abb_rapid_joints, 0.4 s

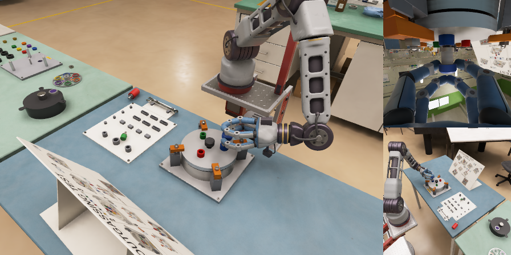R joints -51 45 103 -60 95 63, 724 206 143, 37 -91 -20, 93 37 1, 24, tips 18 -19 145, 18 21 145, -18 4 145, -18 -5 145. Torso joints 421. Base. Camera 1277 474 665, -62 -45 -64, -60 80 2
MoveAbsJ [-50.7,45.1,103.1,-59.5,94.6,62.7], vmax, fine, tool0;
g_MoveTo 24.3;
Set_thumb [18.0,-18.9,144.6];
Set_index [18.4,21.3,145.5];
Set_middle [-18.4,4.2,144.9];
Set_ring [-18.4,-4.9,144.8];
Set_torso [421.1];
Set_base [0.0,0.0,0.0];

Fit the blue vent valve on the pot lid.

MoveAbsJ [-50.4,44.7,103.5,-58.4,91.6,62.7], vmax, fine, tool0;
g_MoveTo 3.6;
Set_thumb [18.7,11.0,128.3];
Set_index [18.4,-22.7,118.6];
Set_middle [-18.4,-36.2,112.2];
Set_ring [-18.4,35.0,112.9];
